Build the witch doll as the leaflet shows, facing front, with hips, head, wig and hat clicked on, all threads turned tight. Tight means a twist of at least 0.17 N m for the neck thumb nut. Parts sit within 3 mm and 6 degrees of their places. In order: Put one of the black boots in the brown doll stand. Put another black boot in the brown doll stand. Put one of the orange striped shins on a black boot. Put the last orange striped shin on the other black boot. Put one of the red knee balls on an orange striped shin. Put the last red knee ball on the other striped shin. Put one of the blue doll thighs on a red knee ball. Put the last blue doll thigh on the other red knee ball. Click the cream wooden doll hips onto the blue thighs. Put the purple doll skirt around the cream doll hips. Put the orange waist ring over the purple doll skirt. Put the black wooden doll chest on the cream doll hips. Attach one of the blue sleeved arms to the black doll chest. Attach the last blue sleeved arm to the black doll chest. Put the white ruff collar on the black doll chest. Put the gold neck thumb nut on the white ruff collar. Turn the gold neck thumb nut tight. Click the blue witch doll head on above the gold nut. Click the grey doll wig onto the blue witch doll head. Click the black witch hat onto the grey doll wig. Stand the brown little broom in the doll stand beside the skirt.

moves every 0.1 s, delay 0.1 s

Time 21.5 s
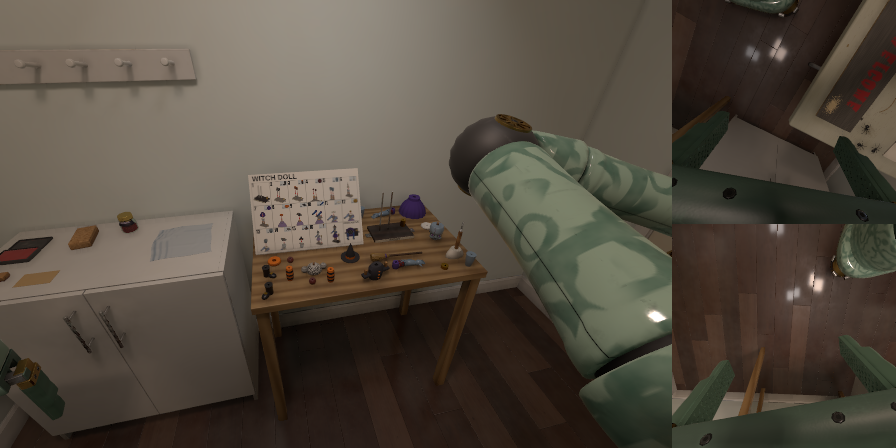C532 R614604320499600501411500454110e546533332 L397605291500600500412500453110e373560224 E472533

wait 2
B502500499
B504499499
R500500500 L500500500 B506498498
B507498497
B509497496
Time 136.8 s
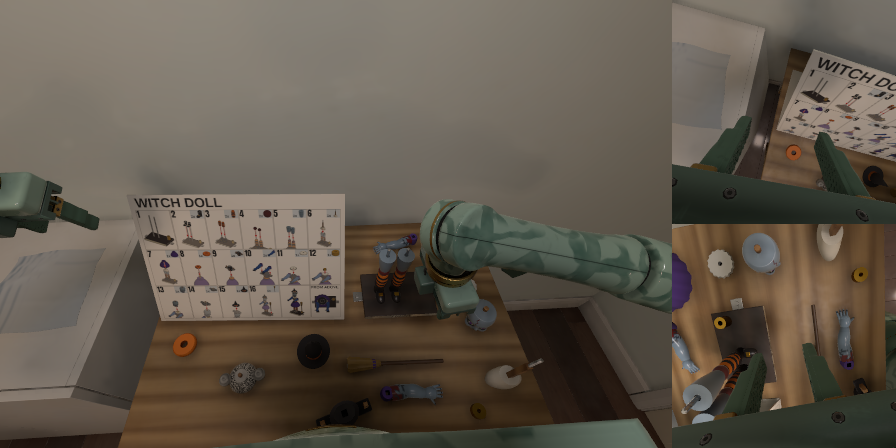C552 R547630300519598503512501401039e608578282 L395594320498594534600500506067e362544238 E497552

R547525457501504480500
R552523464501504483500
R557519477500502488500e528490475
R556515490500501494500
R547511498
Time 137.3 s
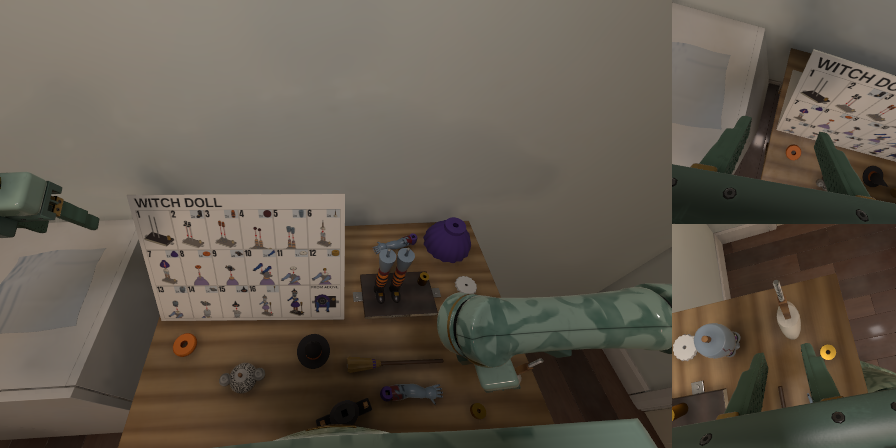C552 R571642281548588503506501400036e616578273 L395594320498594534600500506067e362544238 E497552

R533507500
R517503501
hold
hold
hold
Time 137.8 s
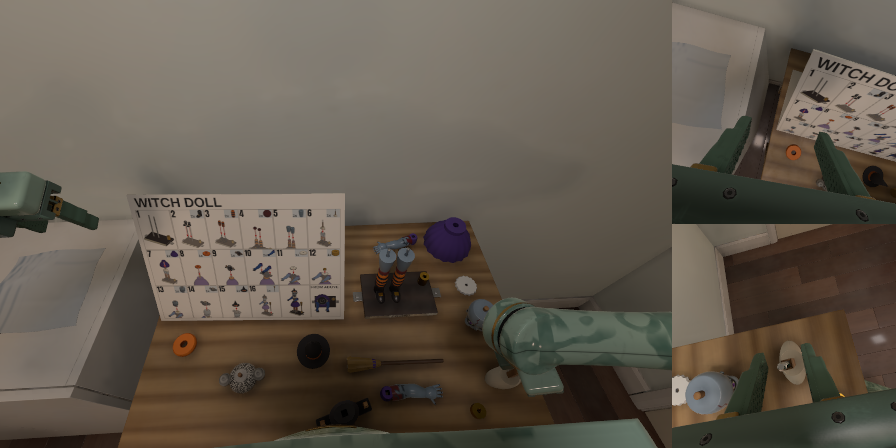C552 R586646281550587503505501400036e625571264 L395594320498594535600500506067e362544238 E497552

hold
R499509499500497500500
R499519498500495500500
R499524498500496500500
R500524499500497500500
R500522499
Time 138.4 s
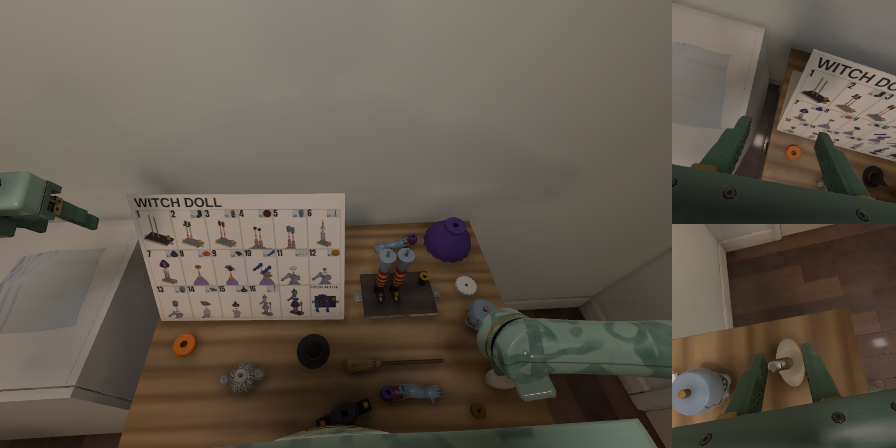C552 R586652280550587505510500400036e624575263 L395594320498594534600500506067e362544238 E497552

R500518499500499500500
R500510500500499500500
R500503500
hold
hold
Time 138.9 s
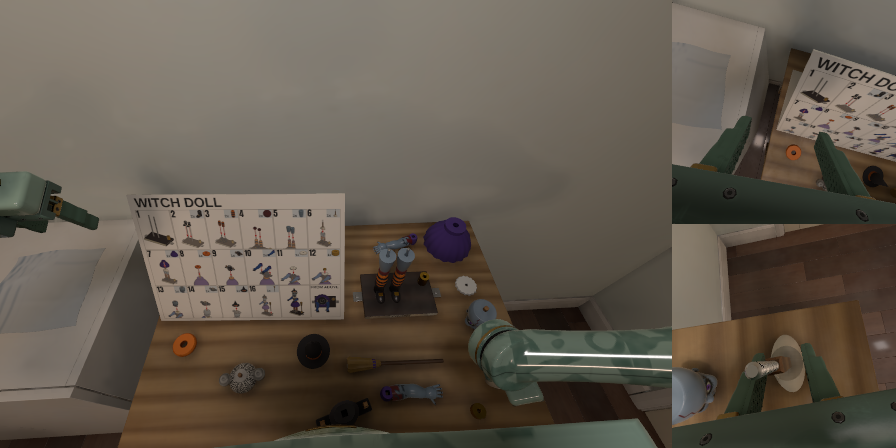C552 R586660280550587506512500401036e622578263 L395594320498594534600500506067e362544238 E497552

R500500500500500500464
hold
hold
hold
hold
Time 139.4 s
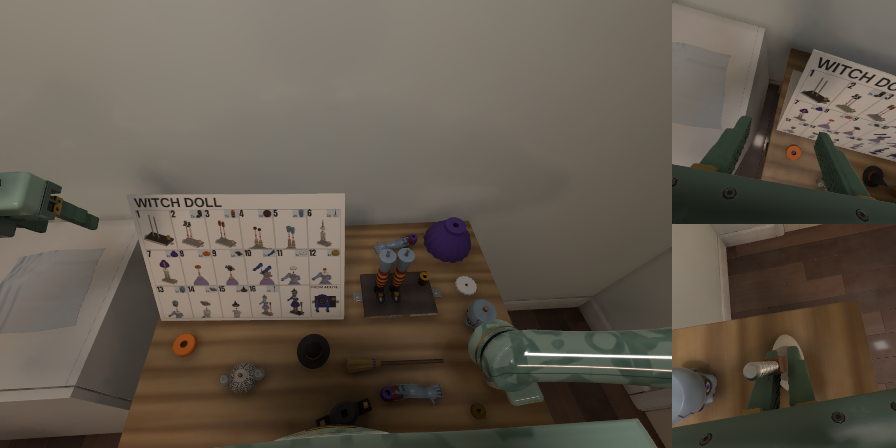C552 R586660280550587506512500401009e622578263 L395594320498594534600500506067e362544238 E497552

hold
R499487500
R495474502
R483464507500501500500
R469461513
R458461519500501500500e474500540
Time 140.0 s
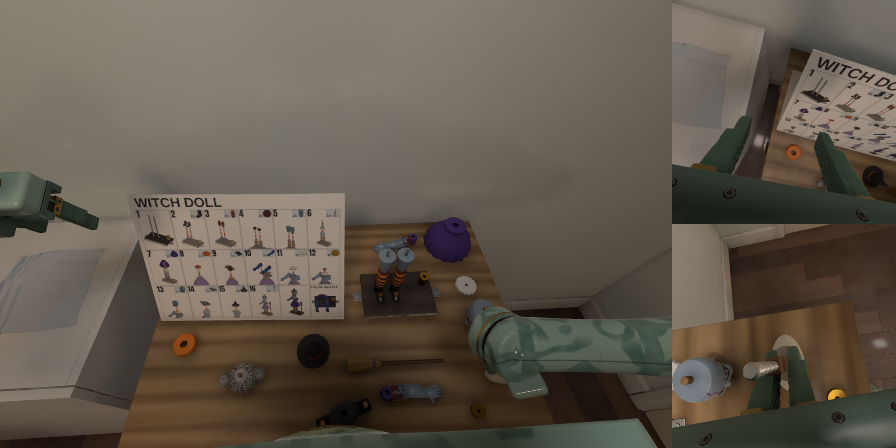C552 R581649282549587506511500401009e622576265 L395594320498594535600500506067e362544238 E497552

R452462521500501500500e464490556
R451463521500501500500e456473567
R451463522500501500500e452464564
R452462522500502500500e450463553
R451462521e451466541
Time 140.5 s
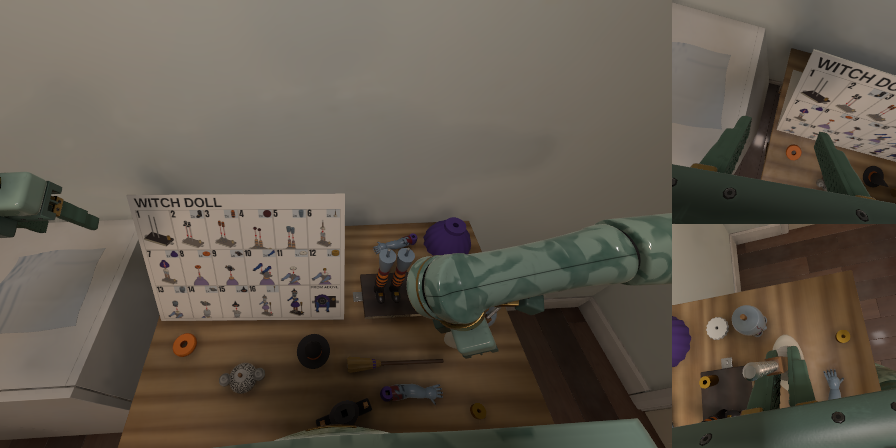C552 R557629292549587506511501401009e604568292 L395594320498594534600500506067e362544238 E497552

R452464524e451461534
R454467528500501501500
R457472536500502501500
R462478543500502500500
R470486549501502500500e471488507
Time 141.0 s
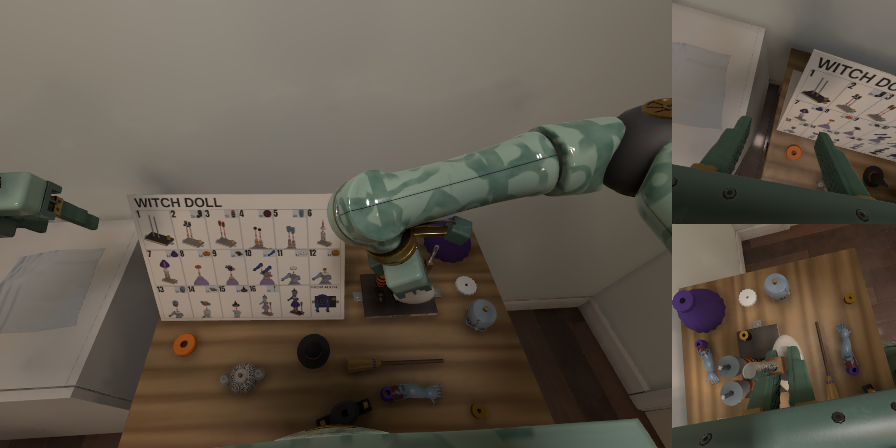C552 R534612308550587504508500400009e580550309 L395594320498594534600500506067e362544238 E497552

R476492550e475495504
R484497541501501501500
R491500530
R497501516
R500501506
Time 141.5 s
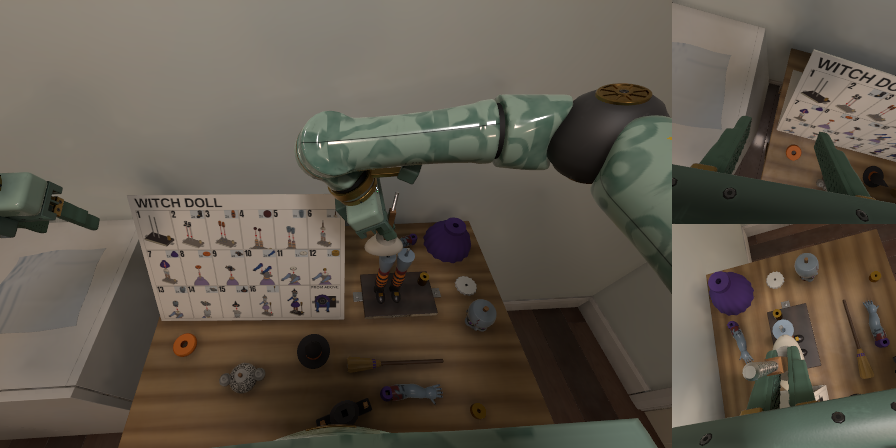C552 R524609328550587503505500400009e567547311 L395594320498594534600500506067e362544238 E497552

hold
hold
R511500498
R520499497
R521500497
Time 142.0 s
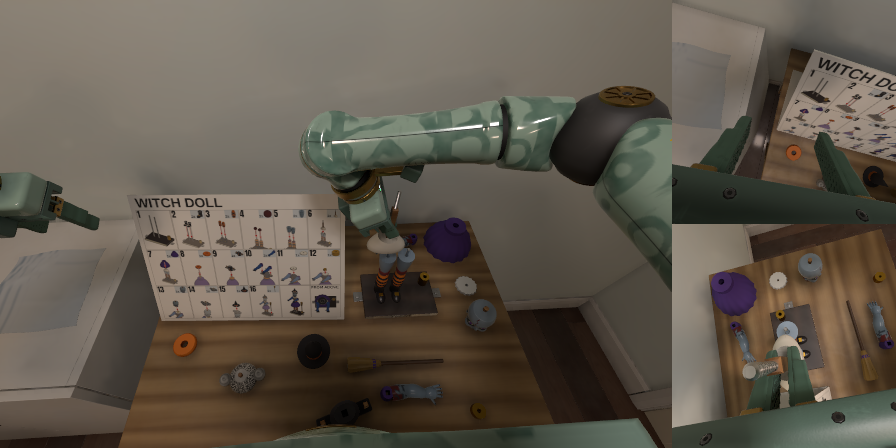C552 R527610328550587503506501400009e568548311 L395595321498594534600500506067e362544238 E497552

R516502498
R509505499
R504506499
R501507500
R500507500
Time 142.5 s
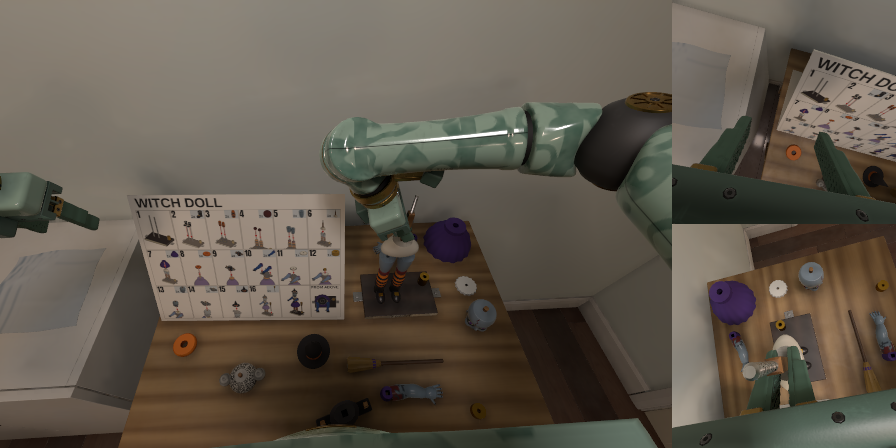C552 R532612328550587503506501400009e575549310 L395594320498594534600500506067e362544238 E497552

R500505499
hold
hold
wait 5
R501506499
R501513498e500514498
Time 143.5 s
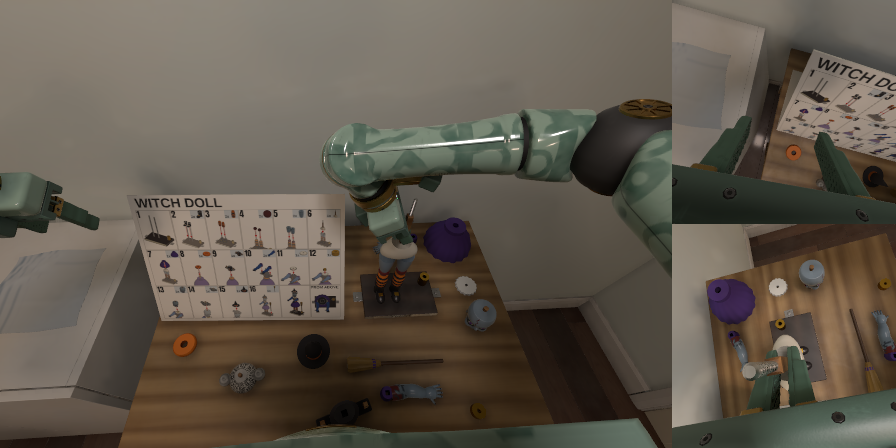C552 R532613328549587503506501400009e574551310 L395594321498594534600500506067e362544238 E497552

R501514498499500499500
R502510499
hold
R503506498
hold
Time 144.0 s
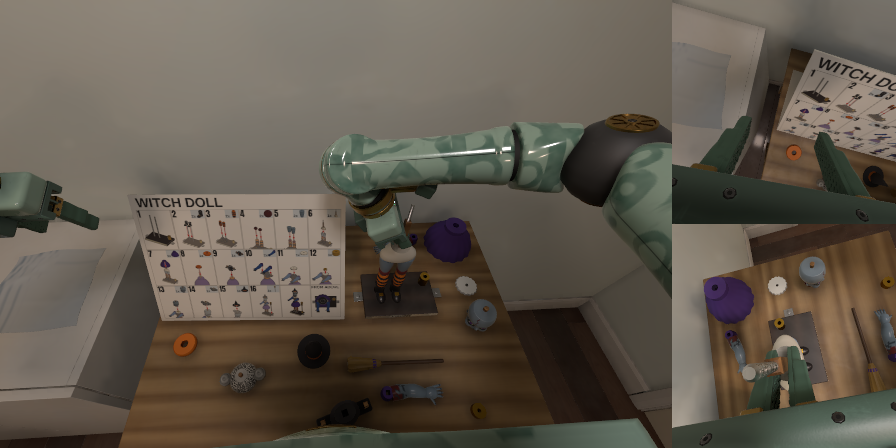C552 R532617328550586503506501400009e574554309 L395594321498594535600500506067e362544238 E497552

hold
R502502498
R502499498
hold
hold
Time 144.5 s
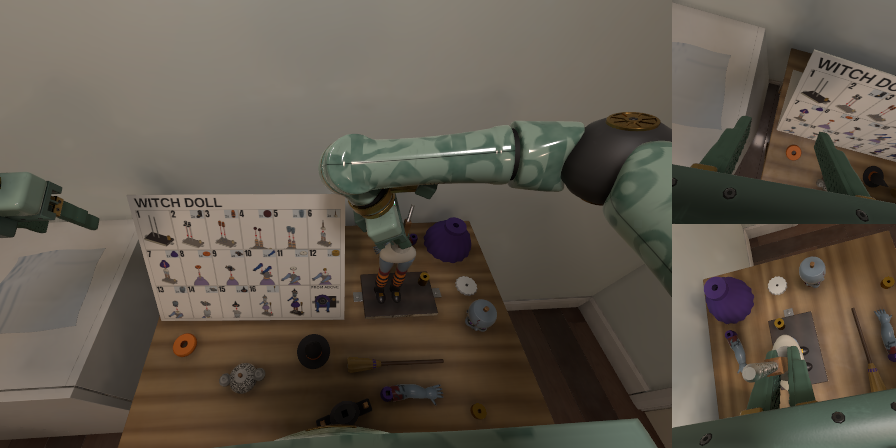C552 R532617328550586503506500400009e574554309 L395594320498594534600500506067e362544238 E497552

hold
R501499499500500500500
hold
hold
hold
R500499499
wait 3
R501499499500500500513
hold
R501500499500500501500
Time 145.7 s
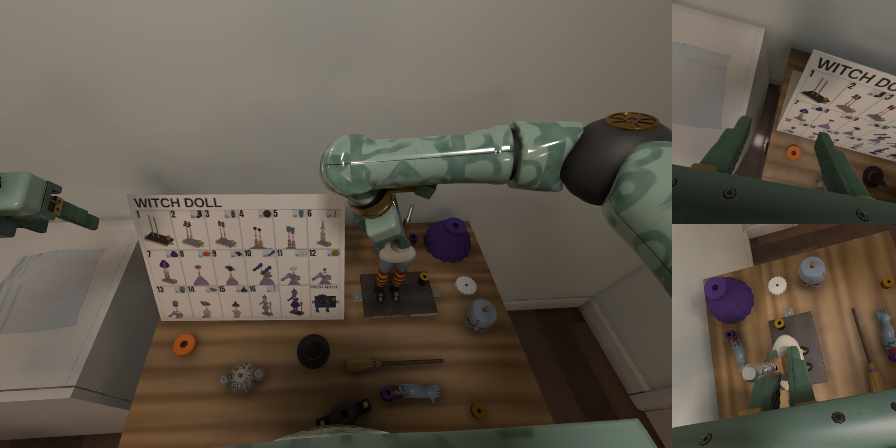C552 R532617328550586503506501400009e573554309 L395594320498594534600500506067e362544238 E497552

R501500499
hold
hold
R498498500
R490492499
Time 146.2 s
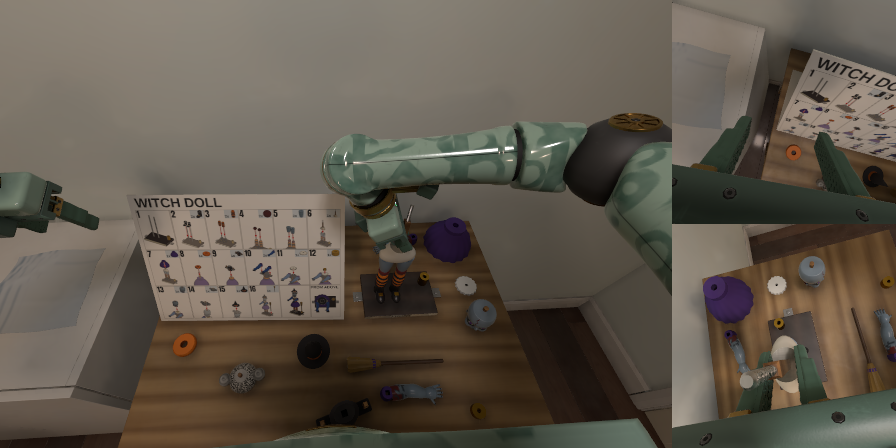C552 R532617328550587503506501400022e574554309 L395594320498594534600500506067e362544238 E497552

R479484500
R470475505499498501500
R469471514498494502506
R488481532497486505500
R513495548496479507507e517518497
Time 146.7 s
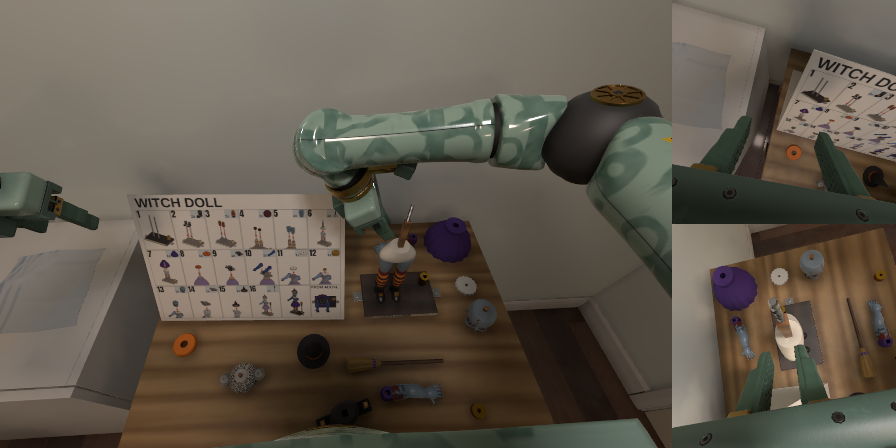C552 R521608330549587504510499400029e565547311 L395594320498594534600500506067e362544238 E497552

R533509552496473508500
R541517547496467508508
R546526534498463507500
R549532523500460506508
R551535517502459505500
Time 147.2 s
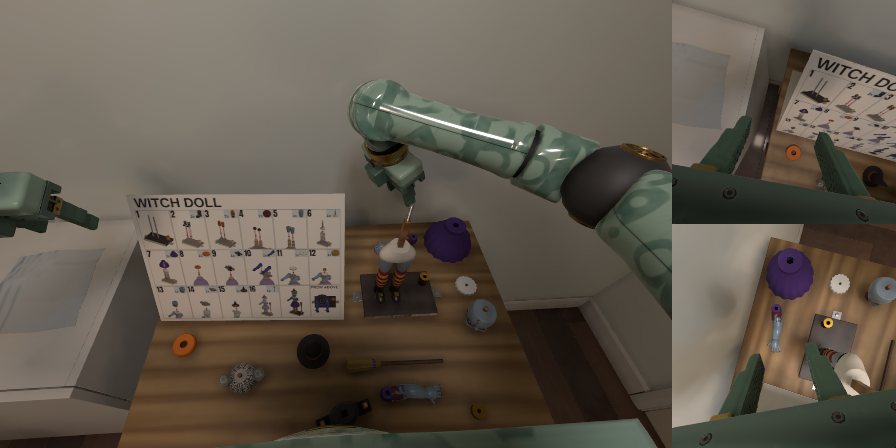C552 R535612353530594517557496418044e580564305 L395594320498594534600500506067e362544238 E497552

R551535515504459504508
R551535514506458502500
R550535513508458500507
R549533512510460499500
R545530511511464498503
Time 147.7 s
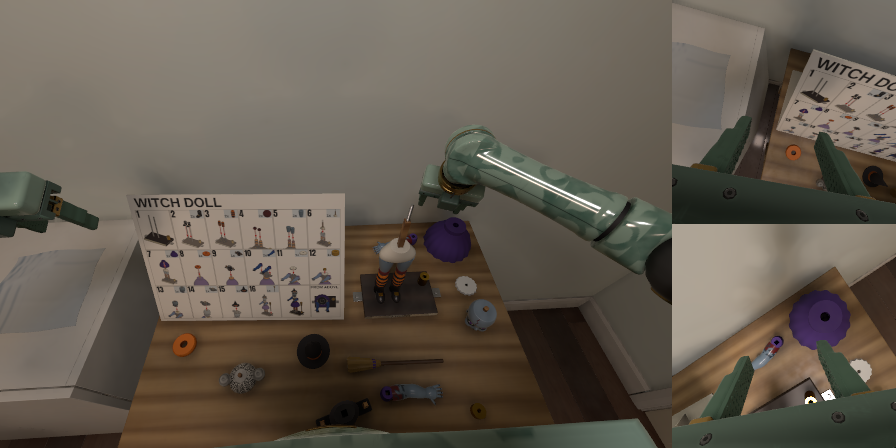C552 R559630361505593536597504477067e605576286 L395594320498594534600500506067e362544238 E497552

R537524508510472498500
R527517505508480498500
R515509503505489498500
R505502501502496499500
R501500499
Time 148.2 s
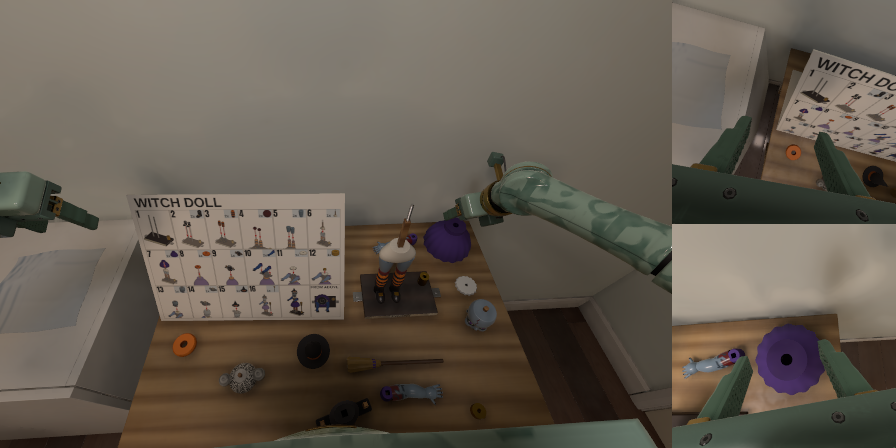C552 R575641366489587548598501521070e615576276 L395594320498594534600500506067e362544238 E497552

hold
hold
hold
R498511500
R496522500
R497527500
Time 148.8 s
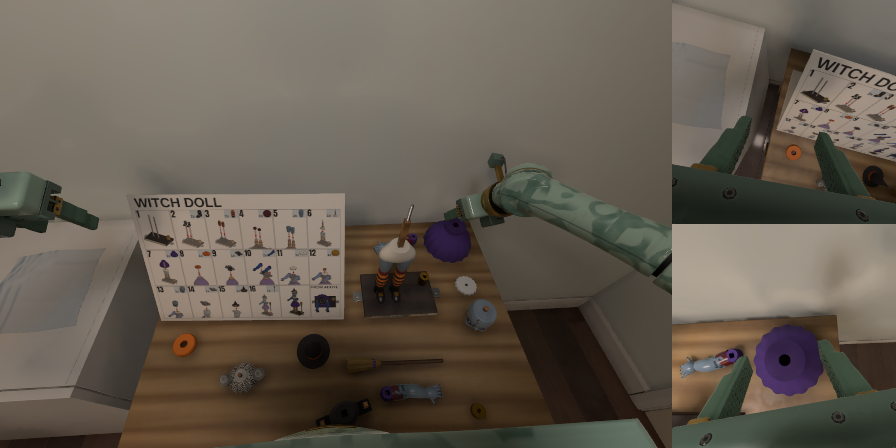C552 R575643366489587548598500522070e614577276 L395594320498594534600500506067e362544238 E497552

R499523500
R499514499
R500505499
R500500500
hold
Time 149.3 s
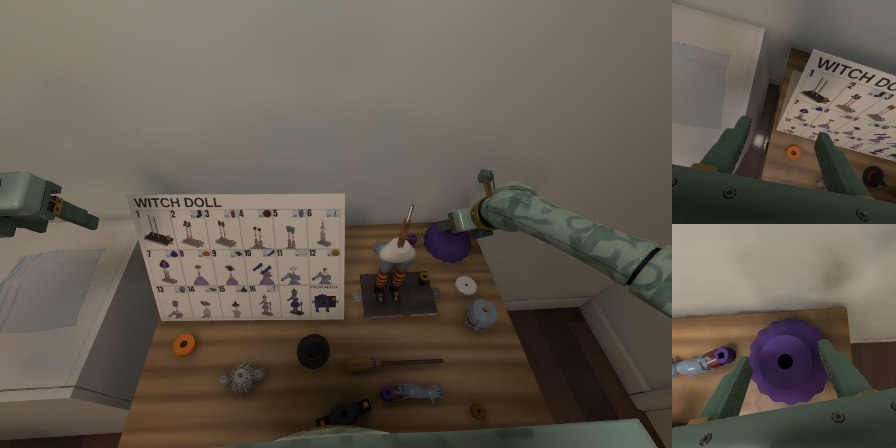C552 R574652366489587548598500522070e611581277 L395594320498594534600500506067e362544238 E497552

hold
R500499500500500500460
R500499500500500500460
R500499500500500500460
R500500499500500500490
R500500499500500500490
R500500499500500500490
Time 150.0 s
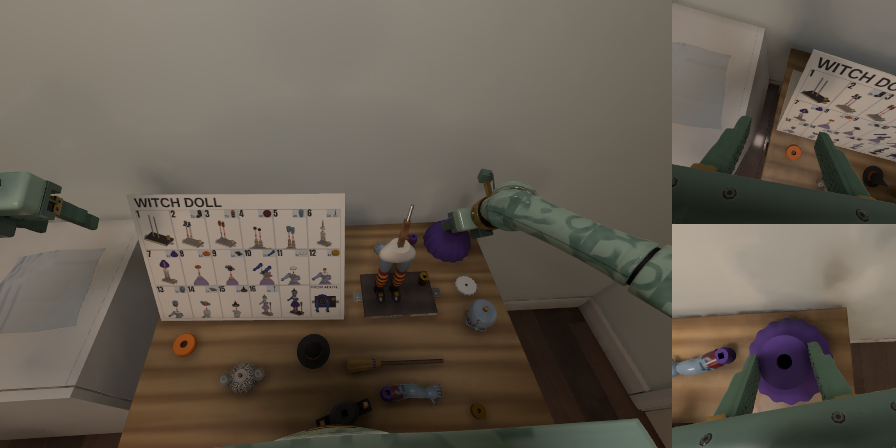C552 R574652366489587548598500522049e611581277 L395594320498594534600500506067e362544238 E497552

hold
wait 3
R500487500
R499473497500499500500
R496459488500497500500
R492453478500495500500
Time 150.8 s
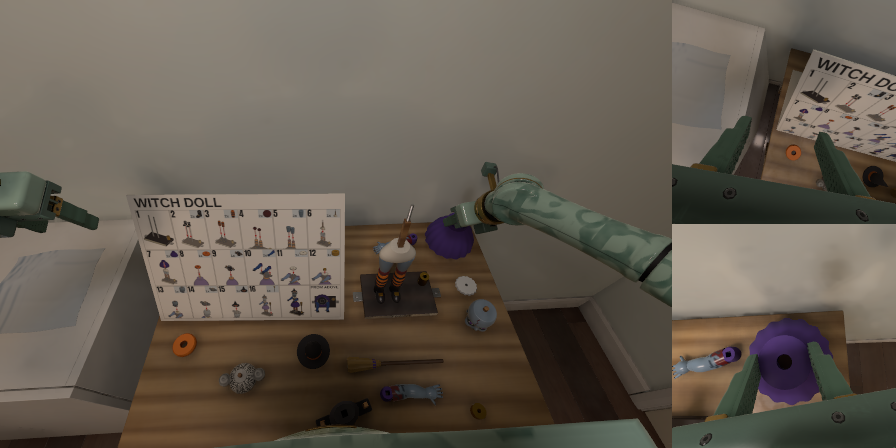C552 R574647365489587548598500522049e613579276 L395594320498594534600500506067e362544238 E497552

R490449470500493500500
R489448465500492501500
R488449463500491501500
R487450463499491501500
R487449463499491501500
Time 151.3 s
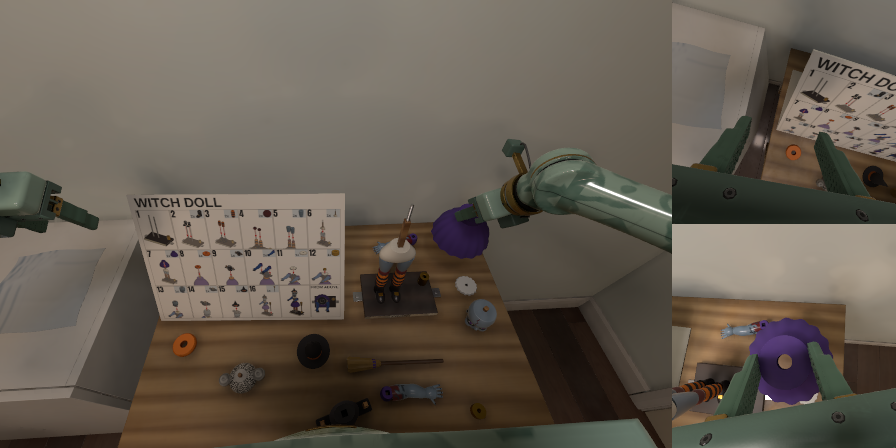C552 R569619348482586547593500535049e625566268 L395594320498594534600500506067e362544238 E497552

R487449463499491500500
R487448463499491500500
R486449464499490501500
R481449466500487501500
R475449470500484501500
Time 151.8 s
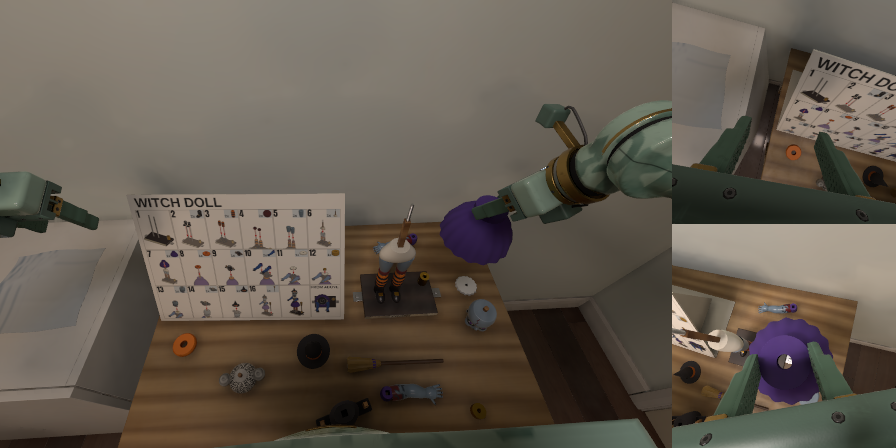C552 R562593328475587543586500551049e633552260 L395594320498594534600500506067e362544238 E497552

R469452475499480501500
R465456480499478501500
R469466487499480500500
R476476492500484500500
R486487496500491501500
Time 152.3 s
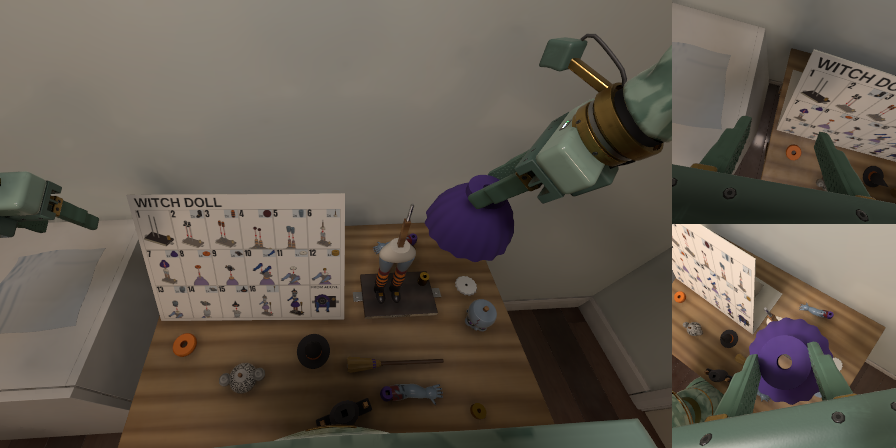C552 R548572318462587532565500576049e630548267 L395594320498594534600500506067e362544238 E497552

hold
hold
hold
R500499500
hold
R495499504
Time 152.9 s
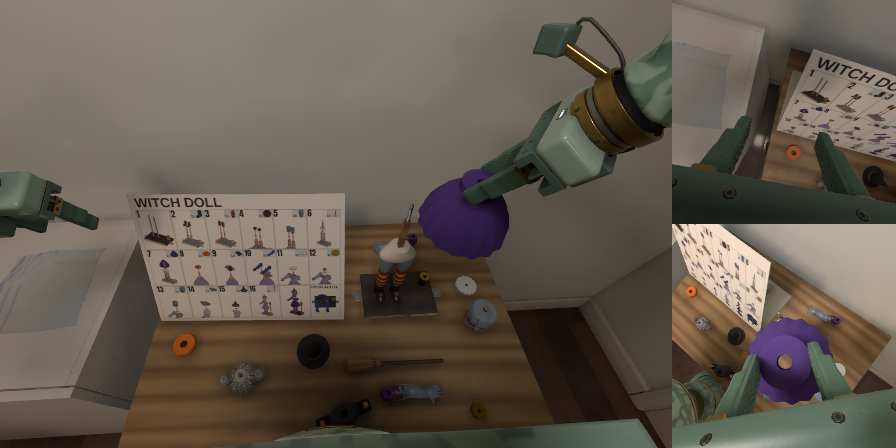C552 R545570317460587530561500580049e629547270 L395594320498594534600500506067e362544238 E497552

R485499511500500499500
R476499518
R470499523499500498500
R470503523e472502533
R474512519500500499500
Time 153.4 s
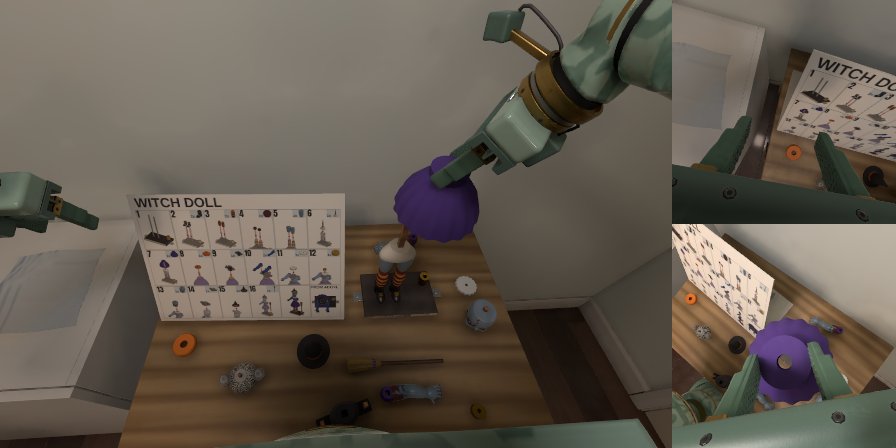C552 R537570324462588529560500580049e620549283 L395594320498594534600500506067e362544238 E497552

R483522512
R493532505
R499535501
R501533499
R501528498
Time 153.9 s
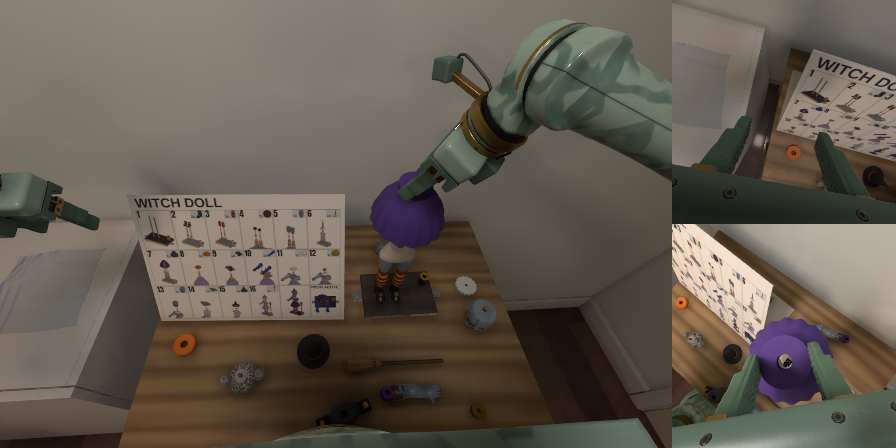C552 R529584330462588529560500580049e614557288 L395594320498594534600500506067e362544238 E497552

R501525499
R501523499500500499500
R501523500
R500516500
R500507500
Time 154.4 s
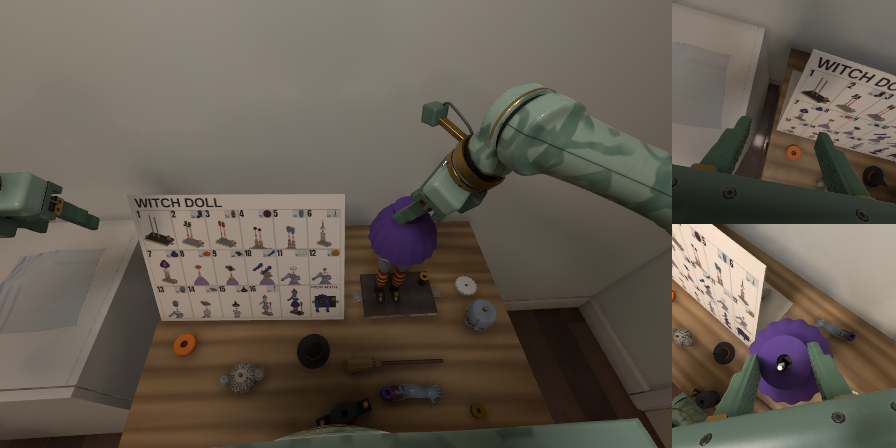C552 R529597330463588529560500580049e614564285 L395594321498594534600500506067e362544238 E497552

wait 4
R501500501
hold
hold
hold
R501504498
R501508496
R500510496
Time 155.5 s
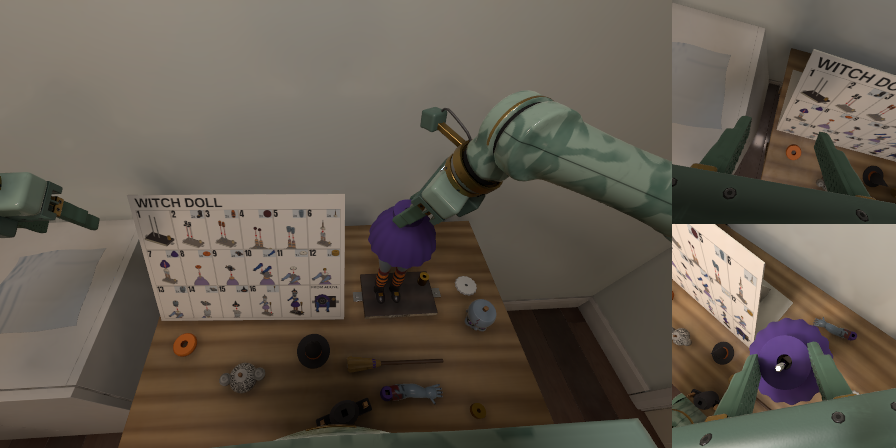C552 R529598330463588529561500580049e614565284 L395594321498594534600500506067e362544238 E497552

R500508498
hold
R500502500
hold
hold
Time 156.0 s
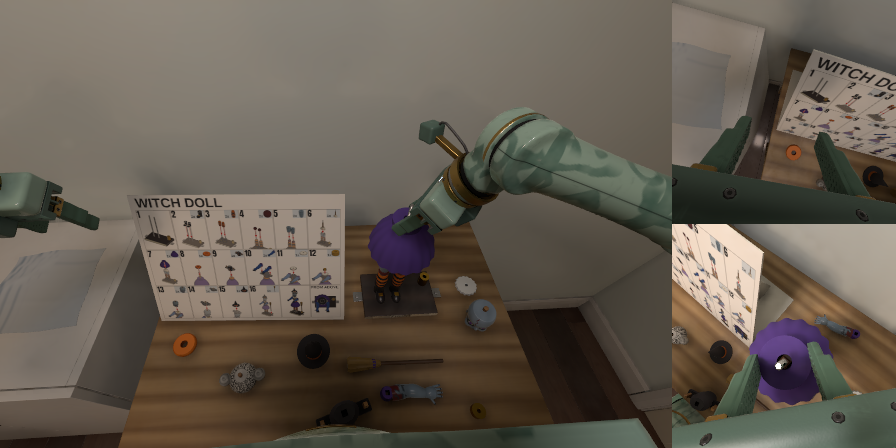C552 R529601329462588529560500580049e615567283 L395594321498594534600500506067e362544238 E497552

R500510500
R501522499
R501530499
R501532499
R501530499
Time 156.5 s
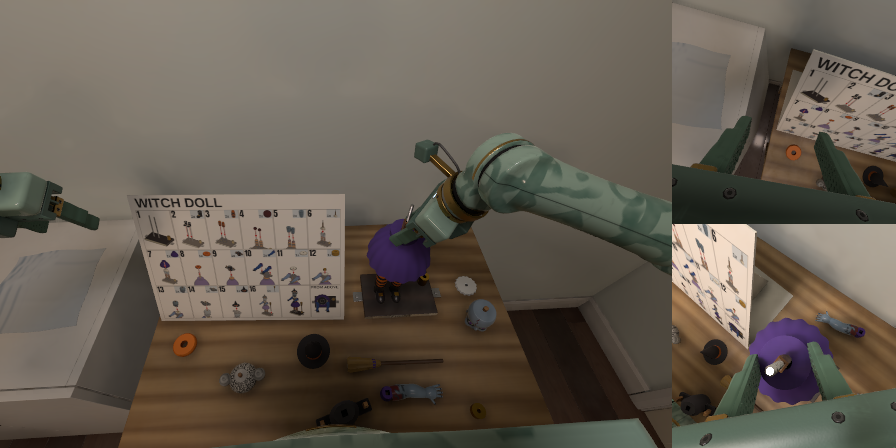C552 R529611329462588529561500580049e615571280 L395594321498594534600500506067e362544238 E497552

R501524499
R500513499
R500505500500500500513
hold
hold
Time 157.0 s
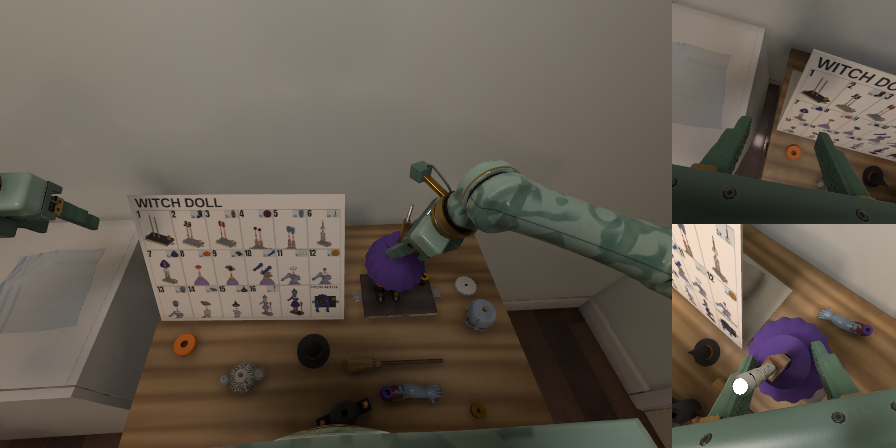C552 R529619329462588529561500579062e614575278 L395594321498594535600500506067e362544238 E497552

hold
hold
R500499499
hold
hold
R509491493 L504512495
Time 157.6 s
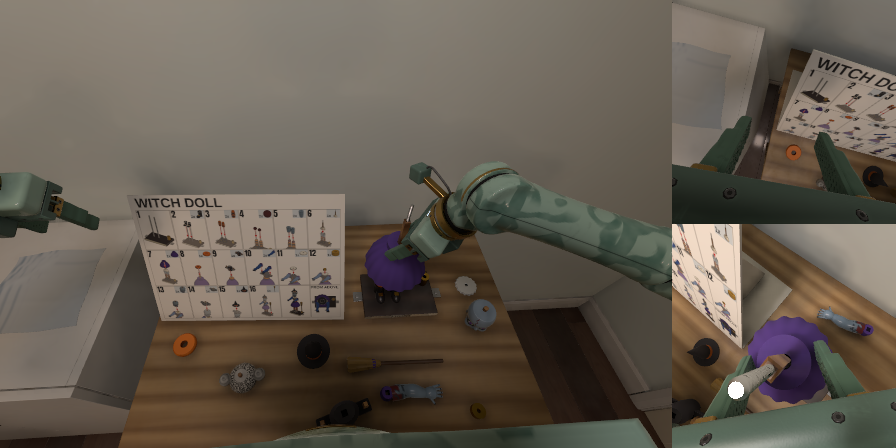C552 R529619329462588529561500579062e614576278 L395594321498594534600500506067e362544238 E497552

R519482486 L509527489501500500500
R533472480498504500500 L515543483502500500500
R542469480495510499500 L519552480503500500500
R550475489490523498500 L522559478503501500500
R554484500485536498500 L522560477503501500500
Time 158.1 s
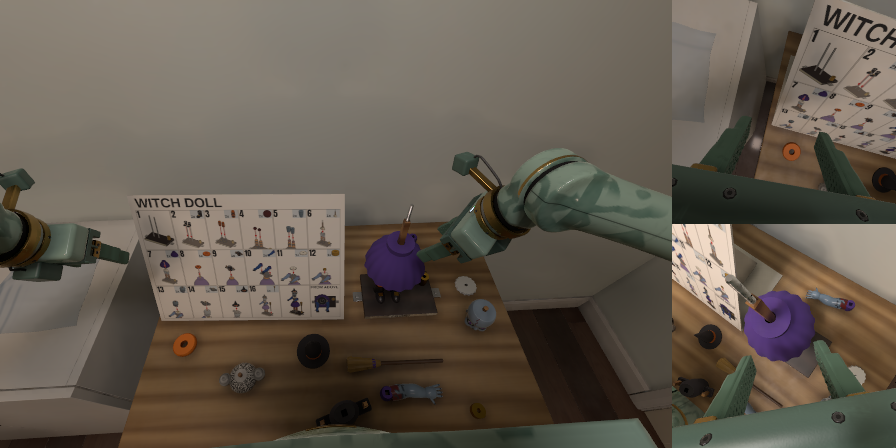C552 R541610322464589529566502575062e624566270 L400611315497593537600500506067e362546236 E497552

R555488506485543497500 L521560477503500500500
R554489507486544496500 L521559478503500500500
R554490507489545496500 L521558478503500500500
R555490507491546495500 L519555479503501500500
R555490507494546494500 L515544483503501500500
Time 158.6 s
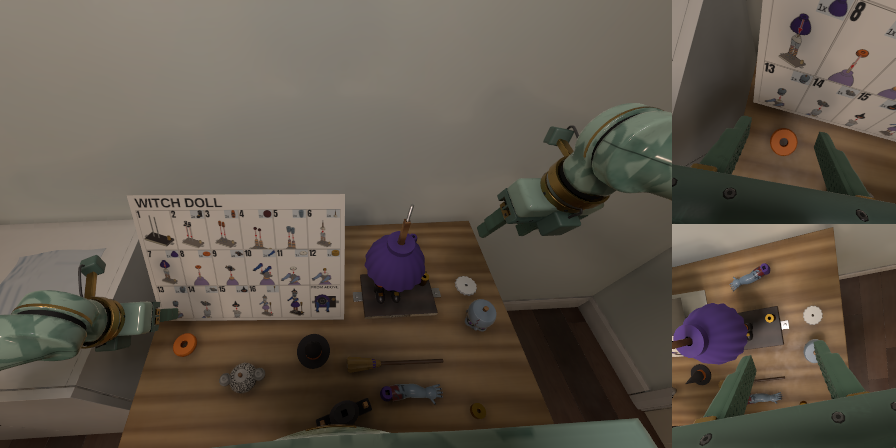C552 R572603324490597523600509504062e631553263 L413646302498591542600500506067e364559239 E497552

R555489508496546494500 L511531488
R555489508499546493500 L506516494
R555489507501546492500
R553489506503544492500
R549489506505541492500
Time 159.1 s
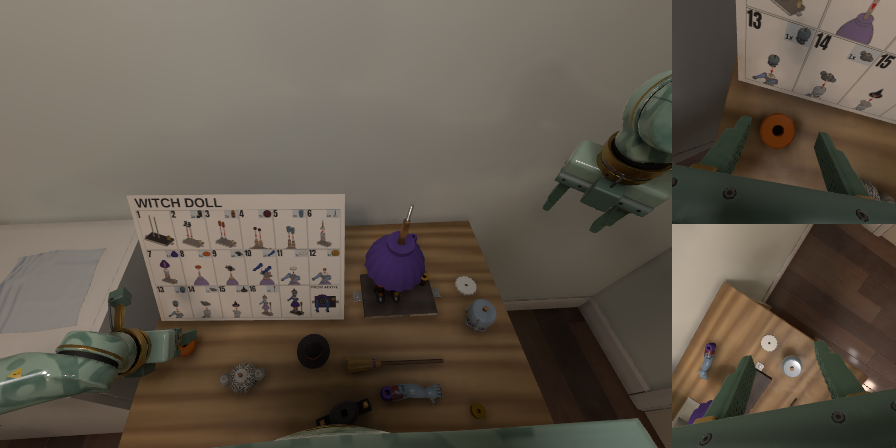C552 R600597328517597516571499429062e633548260 L417657298498590544600500505067e368569240 E497552

R540491505506533492500
R529493504505524494500
R515496502503513497500
hold
R501500500500500499500
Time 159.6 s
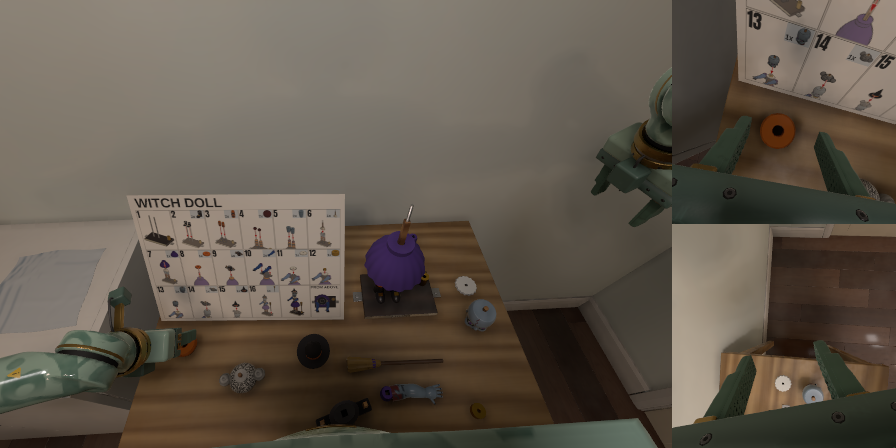C552 R615594330531594512534501406062e634546260 L416657298498590544600500505067e368568240 E497552

hold
L500501500
L499509500
L499519500
L499524501e506512506
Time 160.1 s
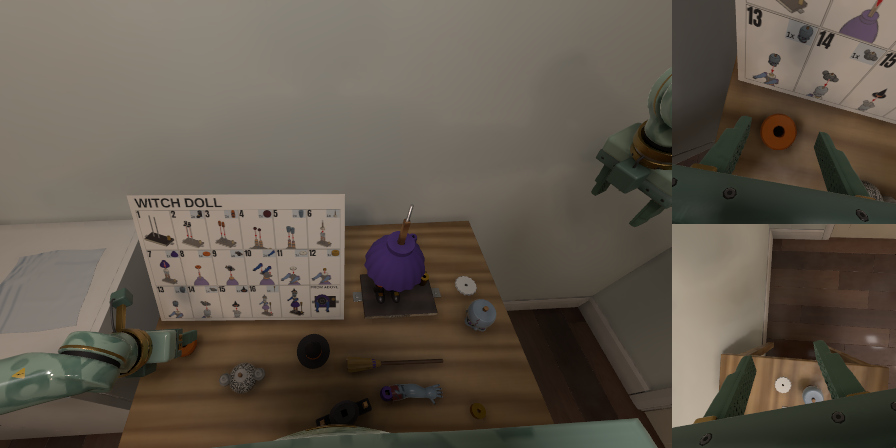C552 R615594330532594512534500406062e634547260 L416659298498590544600500505067e368569240 E497552

L499525501e507513506
L499523501e507512505
L500519499
L500511499
hold
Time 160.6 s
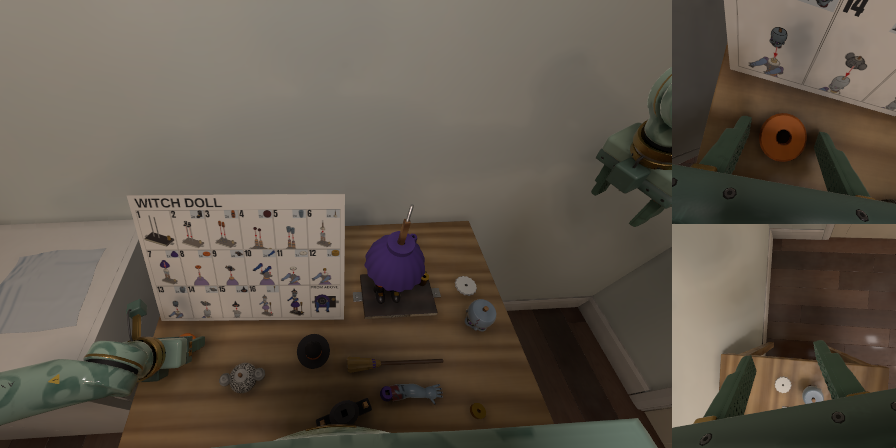C552 R615594330532594512534500406062e634547260 L416671298498590544600500505067e371576242 E497552

hold
hold
L499499500500500500460
L500499500500500500460
L500500500500500500460
L500500500500500500490
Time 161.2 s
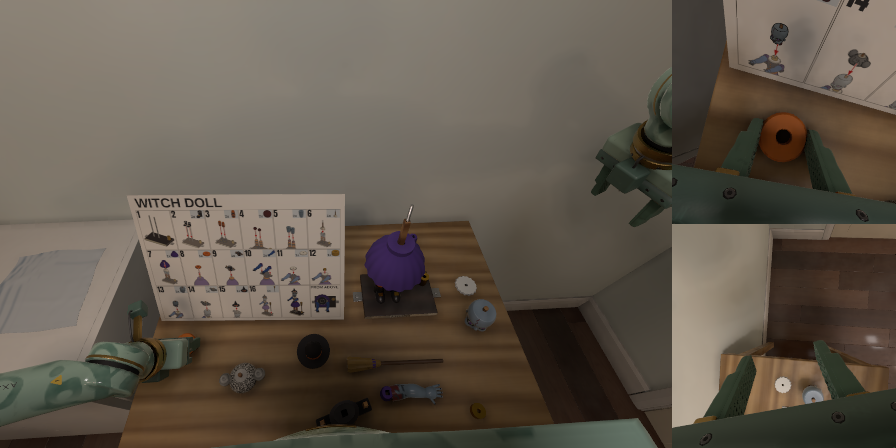C552 R615594330532594512534500406062e634547260 L416671298498590543600500505045e372576242 E497552

L500500500500500500490
L500500500500500500490
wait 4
L501487500
L504473501
L517462503500502500500
L532457506500504500500
L543457509500506500500
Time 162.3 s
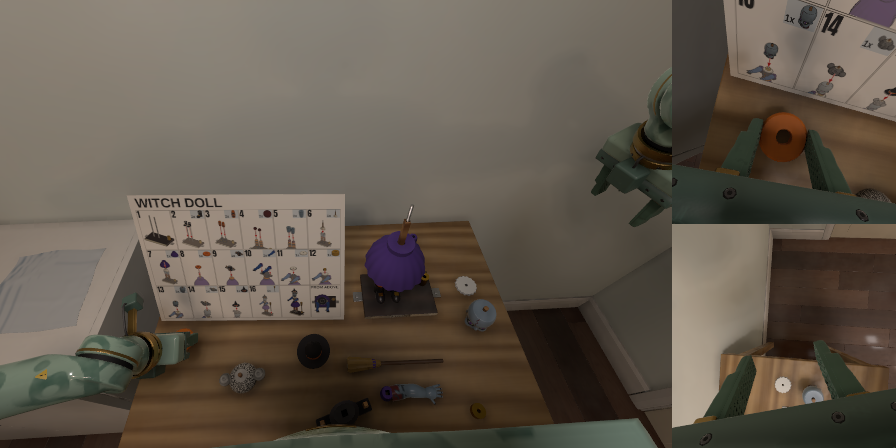C552 R615594330532594512534500406062e634547260 L419662299498590544600500504044e370572242 E497552

L548458510500507500500
L549459511500507500500
L549458510501506500500
L549459510500506500500
L549459510500507500500
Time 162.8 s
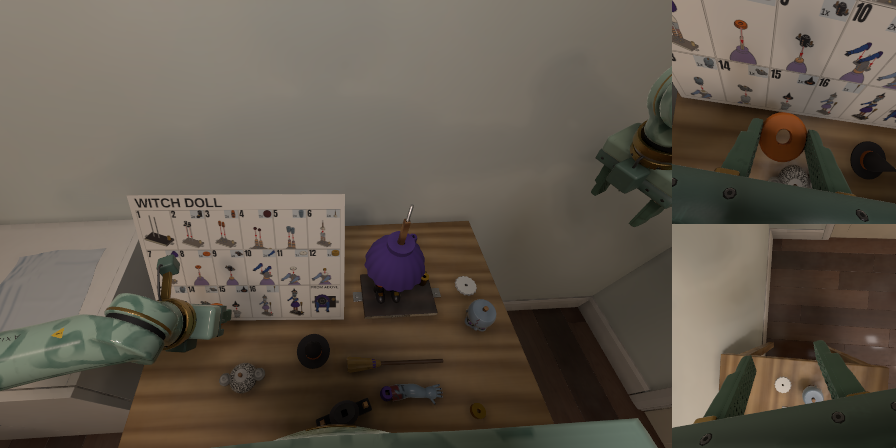C552 R615594330532594512534500406062e634547260 L441642303503590543600500494044e376577254 E497552

L550459510500507500500
L550461510500507500500
L551462511500507500500
L553464511500507501500
L554467511500507501500
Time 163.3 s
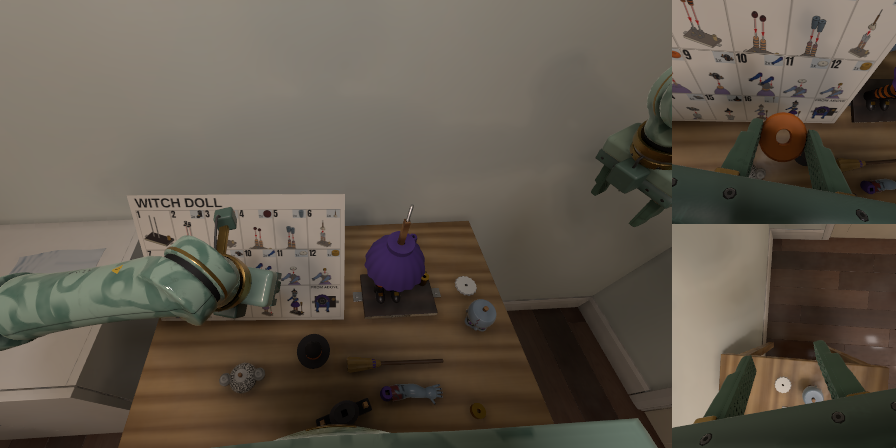C552 R615594330532594512534500406062e634547260 L470619309509590543598500480044e395581277 E497552

L556469511501508500500
L556470511501508499500
L556471510500507499500
L557472511500507500500e554482522
L558472511500508500500e555484516
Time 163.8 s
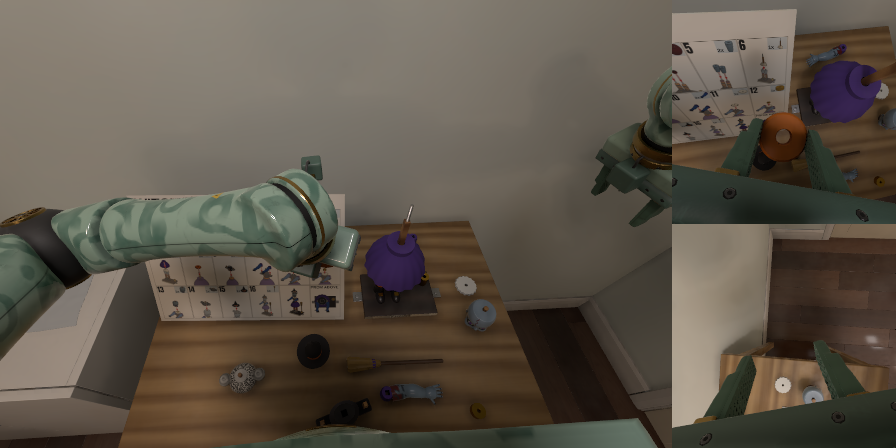C552 R615594330532594512534500406062e633547260 L496604315513590542595500469044e422572297 E497552

L556473511500508499500
L551474510501507499500
L540480508501505499500
L529485506501504499500
L515492504
